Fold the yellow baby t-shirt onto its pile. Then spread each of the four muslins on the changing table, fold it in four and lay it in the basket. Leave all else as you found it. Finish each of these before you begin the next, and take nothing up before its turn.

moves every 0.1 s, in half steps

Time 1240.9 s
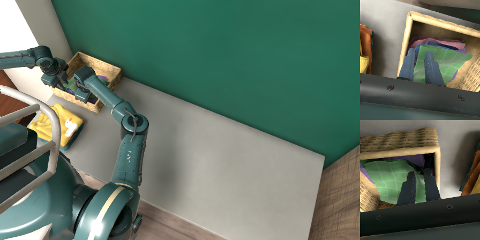C561 R418770426481596519465512407016e477712359 L391767437503599511538489592018e327692395

R500470500494500502500 L500474500494500502500
R500462500496500500500 L500468500494500502500
R500458500496500500503 L500464500e503484501
R498450501496500500500 L500460500498500501500e499478498
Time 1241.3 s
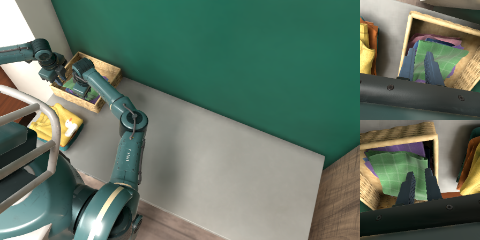C561 R418761426480597516464508407019e477708359 L391760437502600508538492592018e327690395

R500450500 L500460500498500501500
R502468499499500498500 L499476498
L500490500
R500500500
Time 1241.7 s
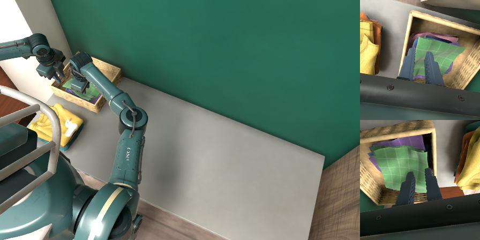C561 R418756426481597515465508407019e477704360 L391755437501600507538493592018e327687395

hold
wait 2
R524474485500490496514 L505474491500500500515
R548446471500482489526 L511446480501500497527
R562440463499478487500 L513438475
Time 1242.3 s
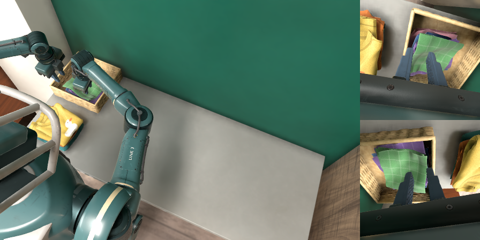C561 R423750423483598514471509405029e483701360 L392750435502600508538492592029e326685394

R561452459500476489526 L512448477501500497525
R564464460500476489500 L510460478501500497500
R567474459500476489518 L510468478501500497517
R568478456498474490500 L510470478501500497500
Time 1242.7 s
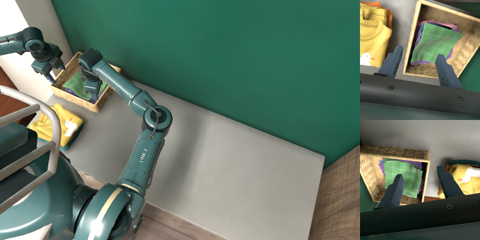C561 R437742415489599513489512401064e497697357 L394740430504600509537490592063e325683393

R568480456499472492510 L509472479501500497510
R571480457499472492500 L508474477498500496500
R573482456499472492508 L508476477498498496508
R574484454499472492500 L509478479501498497500e496484495
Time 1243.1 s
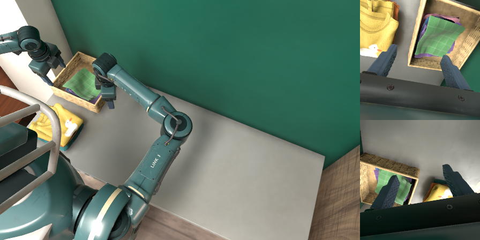C561 R452737405493599511511511401081e512694350 L396734426507599509537489592081e324681392

R576486453499472492507 L509478479501500497507e496484495
R578486452497470493500 L506480478501500497500
R579488450497470493505 L506482478499498498505
R580490449497470493500 L507484480499498498500
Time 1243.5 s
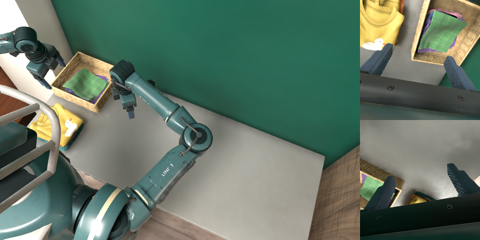C561 R469734394496600509533510406093e526693339 L398730421508599510536488593093e323679391

R581490451498468494505 L506486478501500497505
R583492450498466494500 L504488479500498496500
R586494446498466494500 L504492479
R588496446498466494500 L504494479499498498500
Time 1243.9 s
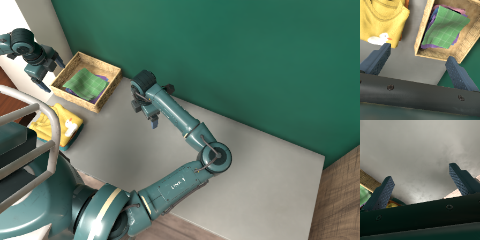C561 R487733383499600507556507417098e538692325 L399727416511599510534487593098e322678390

R582498448498468496500 L503496481501498497500
R551500467499480498500 L500498489
R518500490497494499503 L500500496499500498503
hold
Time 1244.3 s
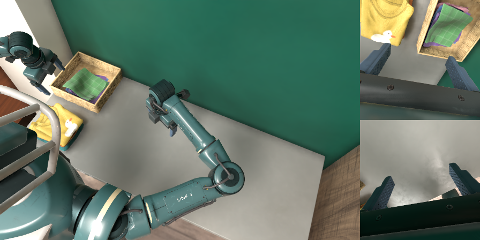C561 R499732376499600506568505427101e543693313 L399726413512599511533486593100e321678389

R498500501500500500500
hold
L500500500
hold
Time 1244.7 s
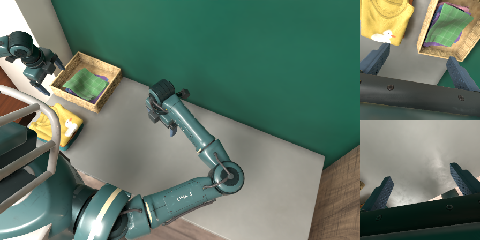C561 R499732376499600506568505427101e543693313 L399727413512599510533486593101e321678389

hold
hold
hold
hold
